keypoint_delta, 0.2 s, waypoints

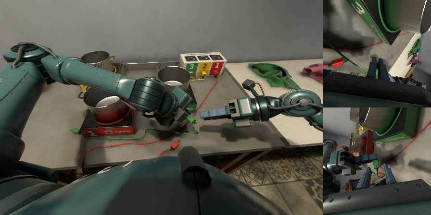R 143 315 239, -84 50 21, 54 76 37, 34. L 84 334 265, 55 76 36, 62 -66 43, 7. Base. Head 11 49. Camera 438, 0 75 66, 100 0 0

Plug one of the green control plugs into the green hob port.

R491503499 L500500500495504497504495503 B500500500
